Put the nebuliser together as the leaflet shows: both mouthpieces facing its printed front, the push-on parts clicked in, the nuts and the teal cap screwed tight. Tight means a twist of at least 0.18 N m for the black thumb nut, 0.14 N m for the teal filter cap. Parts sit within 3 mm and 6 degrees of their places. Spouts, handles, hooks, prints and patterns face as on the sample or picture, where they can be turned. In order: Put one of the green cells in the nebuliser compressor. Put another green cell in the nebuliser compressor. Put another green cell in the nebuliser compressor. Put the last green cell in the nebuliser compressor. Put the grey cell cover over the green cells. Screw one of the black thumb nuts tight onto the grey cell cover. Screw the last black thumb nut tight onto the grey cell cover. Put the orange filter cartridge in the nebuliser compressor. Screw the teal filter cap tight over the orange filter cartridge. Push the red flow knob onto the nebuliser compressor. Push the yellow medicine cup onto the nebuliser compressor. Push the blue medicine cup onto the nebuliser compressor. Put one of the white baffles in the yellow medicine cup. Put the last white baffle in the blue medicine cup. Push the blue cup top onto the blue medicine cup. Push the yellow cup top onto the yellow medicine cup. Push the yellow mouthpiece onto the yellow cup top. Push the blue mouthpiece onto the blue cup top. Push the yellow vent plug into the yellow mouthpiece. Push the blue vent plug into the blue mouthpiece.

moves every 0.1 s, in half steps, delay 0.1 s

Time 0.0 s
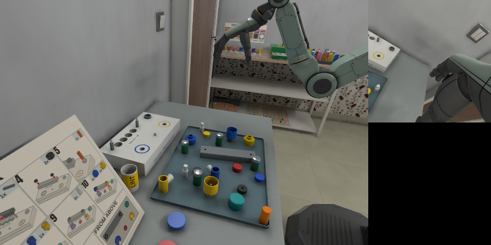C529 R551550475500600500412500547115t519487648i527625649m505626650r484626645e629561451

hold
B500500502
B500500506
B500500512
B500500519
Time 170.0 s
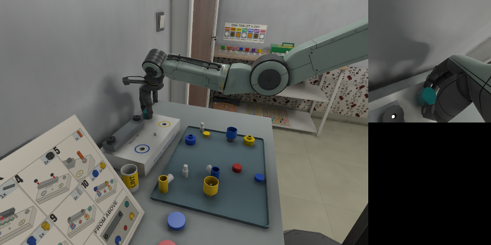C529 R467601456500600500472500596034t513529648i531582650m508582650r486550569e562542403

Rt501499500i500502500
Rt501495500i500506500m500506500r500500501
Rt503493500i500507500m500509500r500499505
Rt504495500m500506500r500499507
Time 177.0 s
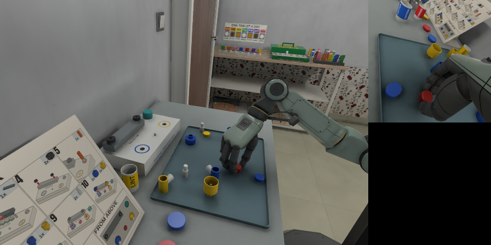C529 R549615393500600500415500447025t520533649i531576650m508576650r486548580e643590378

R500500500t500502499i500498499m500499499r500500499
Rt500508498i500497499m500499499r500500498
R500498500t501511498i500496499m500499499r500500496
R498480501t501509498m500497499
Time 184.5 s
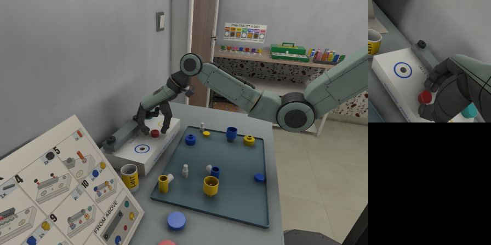C529 R478600421500600500400500495041t520526648i531586650m508586650r486549578e586568400

R550480439r500500501
R563492420
R572500407
R579504402499502498500
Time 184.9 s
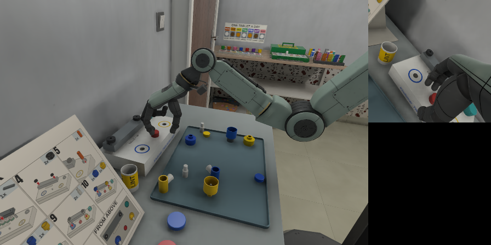C529 R490595407499600500400499495049t519522648i531590650m508590650r486549579e596577391

R581504402
R578504401
R576504401
R576506406499500498500
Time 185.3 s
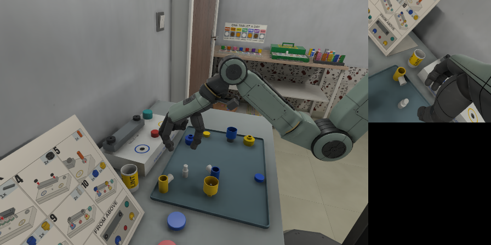C529 R507595385499600500400499496049t519522648i531590650m508590650r486549580e612584381

R572506413
R562510422
R547516442
R527528465
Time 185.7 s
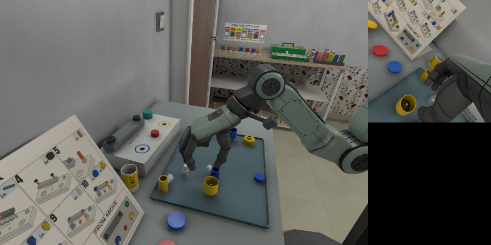C529 R520596369499600500400499497049t519522648i531590650m508590650r486549580e622587377

R510530484499500498500
R503518495
R500506500
hold
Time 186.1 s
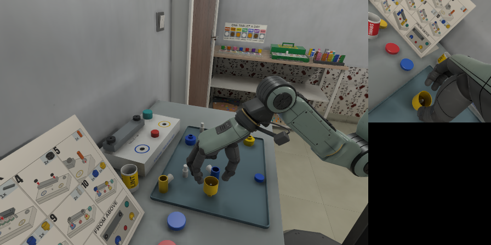C529 R524601364500600500400500497049t519522648i531590650m508590650r486549580e628588376

R500500500
R500504500
R499518504
R498530507
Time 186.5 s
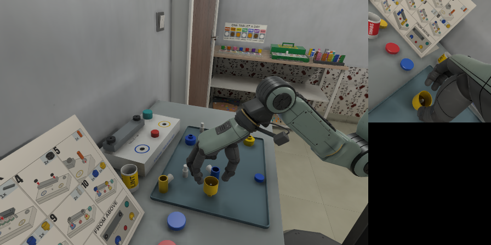C529 R524602364500600500400500497049t520522648i531590650m508590650r486549580e628588376

R499530503
R500522500500502500500
R500512500
hold
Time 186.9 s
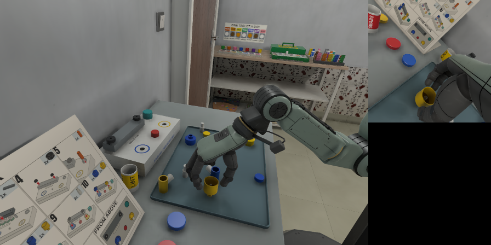C529 R524608365500600500400500497049t520522648i531590650m508590650r486549580e630589377

hold
R500498500500496500500t500501500m500499500
Rt500505500i500496500m500495500
R501498502500500500500
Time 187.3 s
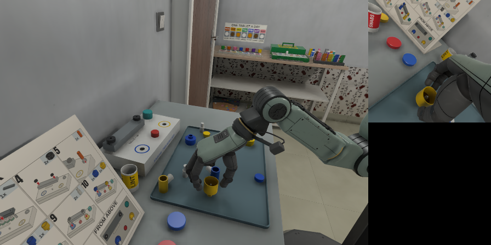C529 R524608365500600500400500496047t520523648i531589650m508589650r486549580e630589377

R501500502500506500500t500504500i500496500m500495500
R500500500500504500500t500503500i500496500m500495500
R499500498500498500500t500503500i500496500m500495500
Rt500503500i500496500m500495500
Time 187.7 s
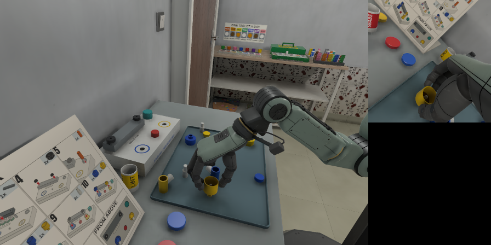C529 R524608365500600500400500497036t520528648i531584650m508582650r486549580e630589377

Rt500499500i500496500m500499500
Ri500496500
Rt499500500i500501500m500499499
R500498500t500506499i499500500m500497499r500500499
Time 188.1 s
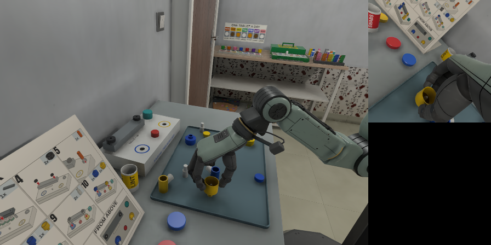C529 R524608365500600500400500497036t519526649i531581650m508581650r486549580e630589377

R500490500t501510499i499498500m500495499r500500496e500492500
R500474500t501507499m500496499e502476499
R500458500t501507499i500497499r500500496e500462500
R500450500t500507499m500495499r500500497e498458501
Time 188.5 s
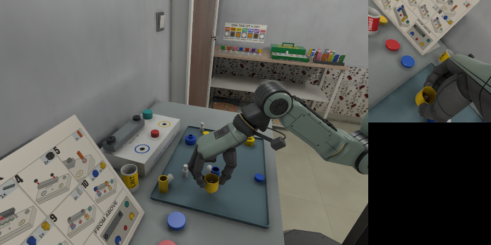C529 R524602365500600500400500497033t520529649i530581650m508581650r486549575e630584377

R500452500i500497499r500500497e498458501
R500454500r500501497e498458501
R500458500t500508498r500501497e500458500
R500468500m500495498r500501497e506460500
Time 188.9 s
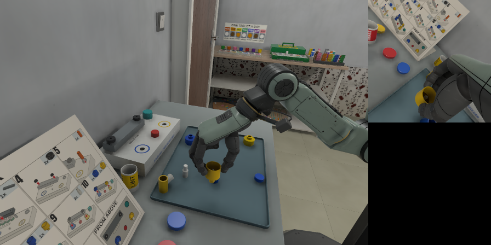C529 R524592365500600500400500497033t520529649i531581650m508580650r486550571e630575377

R501486502r500501497e509472501
Rr500501497
R500500500r500501498
Rr500501499
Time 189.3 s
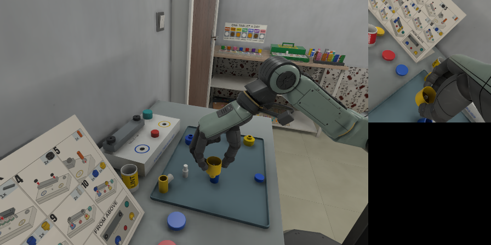C529 R524590365500600500400500497033t520529648i531581650m508580650r486551568e631571377

hold
hold
R495488510
R487478525500498500500
R477480547
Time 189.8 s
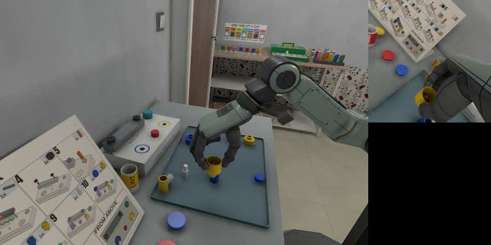C529 R523589367500600500400500496033t520529648i531581650m508580650r486551568e628571377

R469490564500496500500
R460496581500496500500t500509498i499496499
R454500596500494500500t500510498m499494498
R448502604501494502500
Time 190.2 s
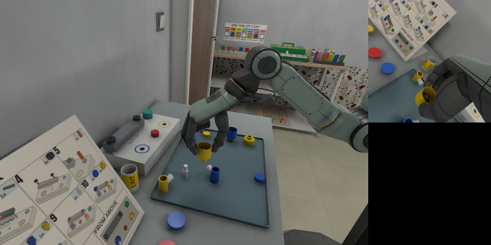C529 R515587382500600500400500493033t520529648i531581650m508580650r486551568e619569381

R445502607501494502500
R446502609500492500500
R448502608502492499500
R448502608503492501500
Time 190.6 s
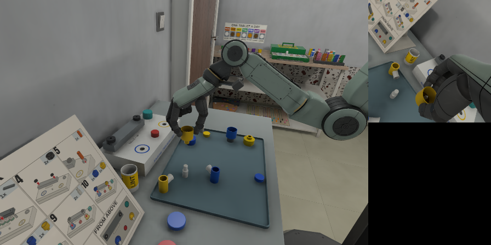C529 R504587406501600499401501487032t520529648i530581650m508580650r486551568e606563392

R448500608501494502500
R449500606501494502500
R450502601501494502500
R456506587503496501500
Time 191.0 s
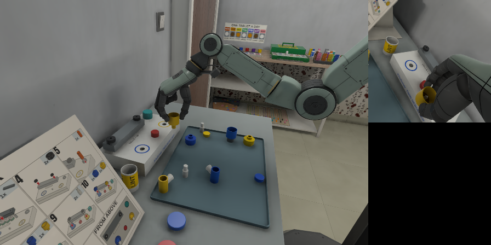C529 R493588426501600499402500482032t520529648i530581650m508580650r486551568e596557402

R464510572503498501500
R477520547
R488530521
R497526505
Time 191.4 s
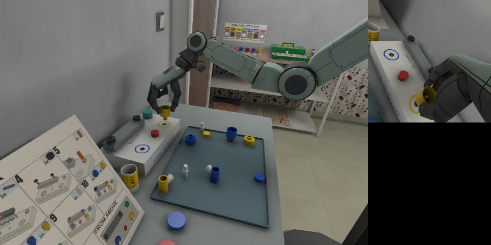C529 R485590443501600499402500480032t520529648i530581650m508580650r486551568e587548411

hold
hold
hold
R497504497
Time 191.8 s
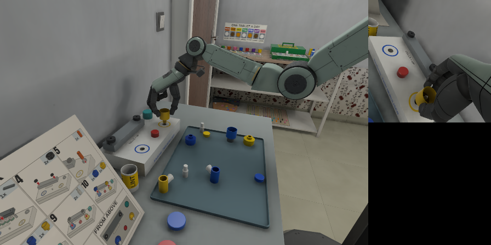C529 R485594443500600500402500480032t520529648i530581650m508580650r486551568e587548411

R497510497
R497514497
R499516498
R502518499
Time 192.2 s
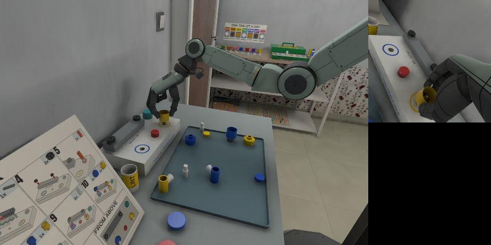C529 R485595443500600500402500480032t520529648i530581650m508580650r486551568e587548411

R500520500
R500516500
R500512500
Rt499510498
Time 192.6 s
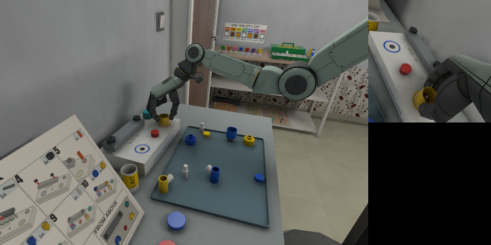C529 R485599443500600500402500480032t520529648i530581650m508580650r486551568e587548411

hold
hold
hold
hold
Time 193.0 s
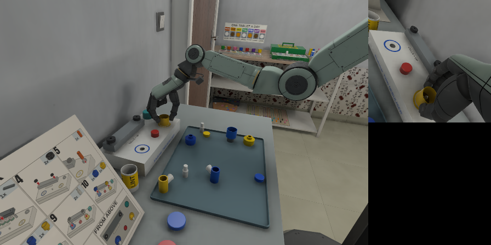C529 R485600443500600500402500480032t519529648i530581650m508580650r486551568e588548411

R500504500t501521495i499491498m500489496r500500501
R500506500t502535488i498484495m500482492
R500510500t504542484i498480493m499479490
R500516500t504543483i498480493m499478490
R500522500r500500499
R498528501m500479491
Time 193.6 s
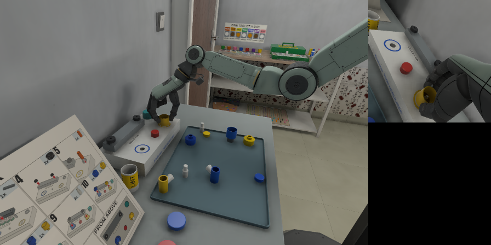C529 R485600443500600500402500480030t519530648i531579649m507579649r486551568e588548411

R497534499t505543483m500479492
R499540498
R499542498499498498500
R499542498
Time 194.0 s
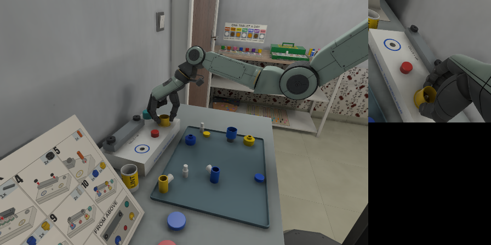C529 R485601443499600501402499480030t519529648i531578649m509578649r486551568e587548411

R499542498
hold
hold
R500522500
R502504499
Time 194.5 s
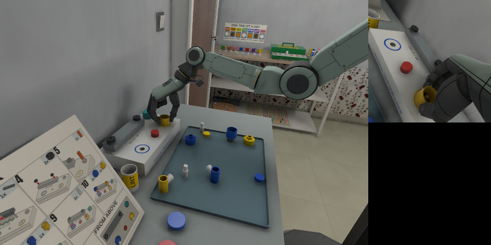C529 R484601443499600501402499480030t520529648i531578648m509577648r486551568e587548411

R499498498
R499494498
hold
R499494498
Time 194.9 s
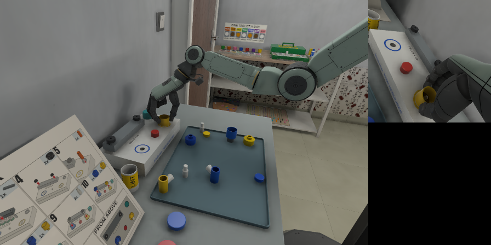C529 R485601443500600500402500480030t520529648i531578649m509578649r486551568e588548411

hold
hold
R500498500t502524494i498490498m499490496
R500500500t500501500i500499500m500499500
R499500498500498500500t500499500i500501500m500501500
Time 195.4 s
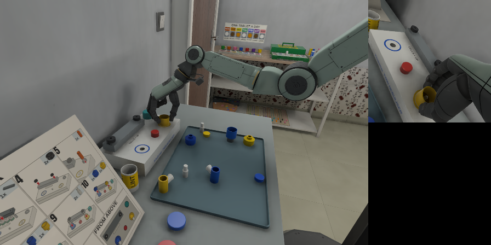C529 R485601443500600500402500480031t520528649i531578649m509578649r486551568e588548411

hold
R502500499499498498500t500501500i500501500m500501500
Rt500500499i500501500m500501500
Rt500497499i500505500m500505500r500500501
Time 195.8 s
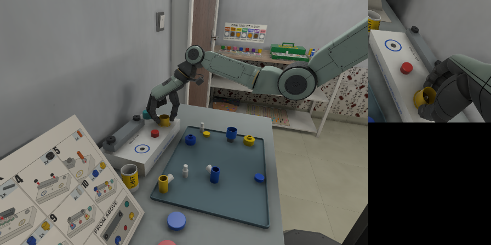C529 R485600443500600500402500478035t519526649i531580649m509580649r486551568e587548411

Rt500494499i500511500m500510500r500498505
Rt500495500i500510501m500510500r500499506
Rt500498501i499506501m500506501r500499506
R500490500r500499506
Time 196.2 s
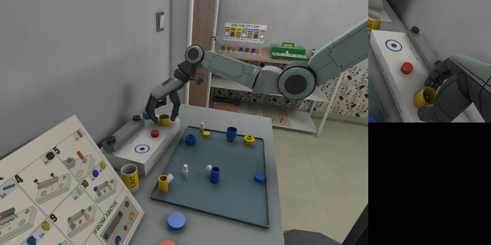C529 R485600443500600500402500478050t519521648i531590650m509590650r486550573e587548411

R500470500t500501500i500499500r500499505
R514458498t500501500i500499500r500499504
R539460496500498500500m499499499
R569474493
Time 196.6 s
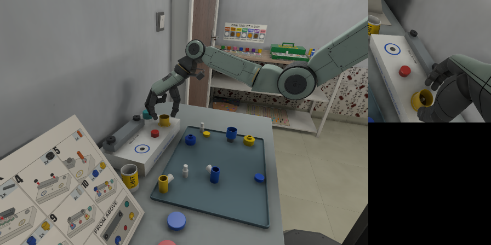C529 R486595443500600500402500478050t519522648i531590650m509591650r486549578e588548411

R595492489500498500500r500500501
R611506487499496498500
R619512486499496498500
R622512488499496498500
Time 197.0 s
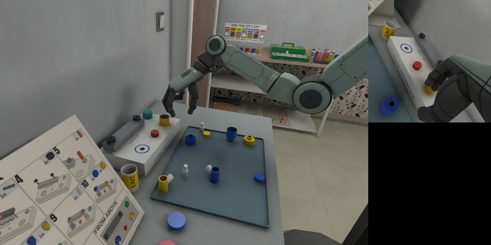C529 R505592441499600501403499476049t519522649i531590650m508590649r486549580e602558407

R623512485497494499500
R619512486
R615514487499496496500
R603514489499496496500
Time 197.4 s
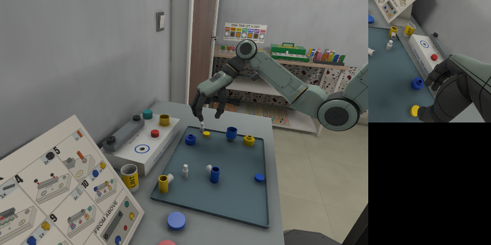C529 R531594438498600500404498474049t519522649i531590650m508590649r486549580e621567398

R587518490
R564526491499498498500
R536534495
R515530500
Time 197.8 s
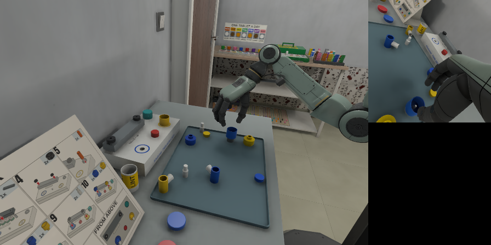C529 R551598436499600500404499471049t519522649i531590650m508590649r486549580e634571389

hold
hold
hold
hold
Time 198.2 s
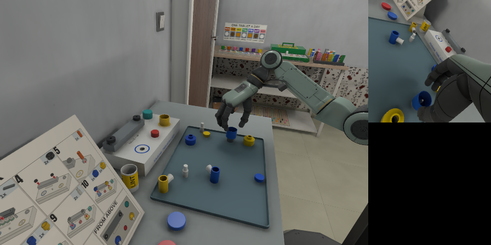C529 R552601436500600500404500471049t519522649i531590650m508590649r486549580e634571389

R498510501
R499520503
R499524503
R499524503
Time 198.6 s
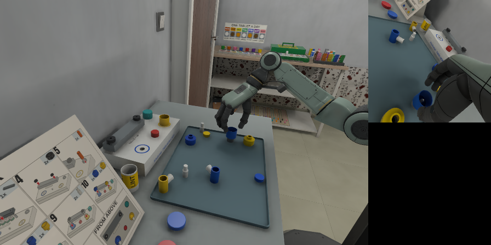C529 R552604436500600500404500471049t519522649i531590650m508590649r486549580e635571389

R499520503
R500516500
hold
R500502500
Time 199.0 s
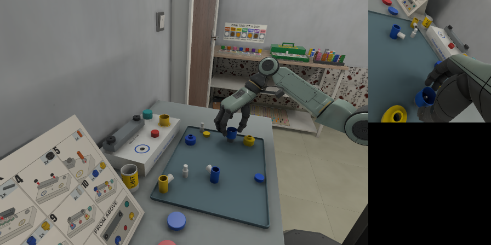C529 R551608436500600500404500471049t519522649i531590650m508590649r486549580e635571388

hold
hold
R500500500500502500500t500503500i500496500m500497500
Rt500505500i500495500m500496500
R500500500500498500500i500495500m500496500
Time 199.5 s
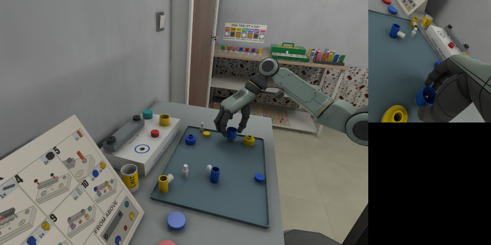C529 R551608437500600500404500472044t519524649i531587650m508587649r486549580e635571388

R500500500500494500500t500504500i500495500m500496500
R500500500500498500500t500504500i500495500m500496500
R500500500500502500500t500504500i500495500m500496500
Rt500501500i500495500m500496500
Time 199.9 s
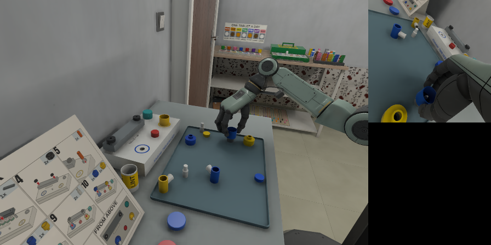C529 R551608437500600500404500471035t519528649i531582650m508582649r486549580e635571388

Rt500499500i500500499m501496501
Rm501496501
Rt501504500i500498500m500501500
R500498500t501509499i500495500m500499499r500500498
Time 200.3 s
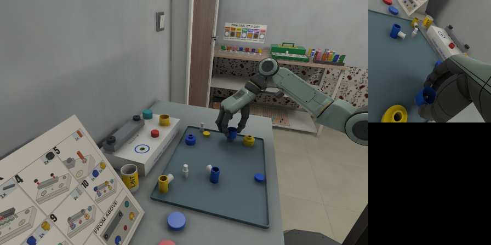C529 R551608437500600500404500471035t519526649i531581650m508580651r486549580e635571388

R502480499t501508499r500500496
R500460500i499495499m500497498
R486446496t501508498m499496498r500500496
R469442487t501509498i499494499r500500497
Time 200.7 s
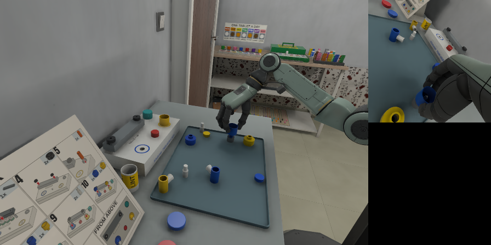C529 R551602436499600500404499471033t519528649i531580650m508580649r486549576e634571389

R439452473499498498500m500497499r500500497
R413464462r500501497
R399478456500496500500r500501497
R394488453t501510498i499494498m500496499r500501497
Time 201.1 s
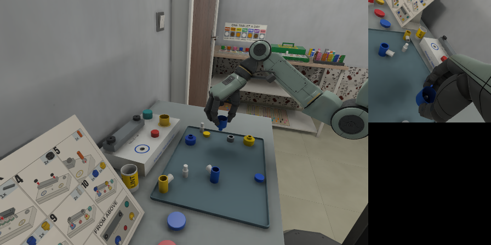C529 R536593430501600500405501470033t520528649i531580650m508580649r486549572e626569393

R393494451499496503500t501512498i499493498r500501497
R391494452499496503500r500501497
R391494452501496502500r500501498
R391492452501496502500r500501499
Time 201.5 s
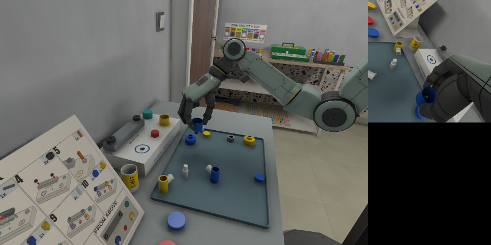C529 R512591419501600500406501467032t519529649i531580650m508580649r486551568e612565396

R391492452
R391492452499498503500
R396494455499496503500
R403496457
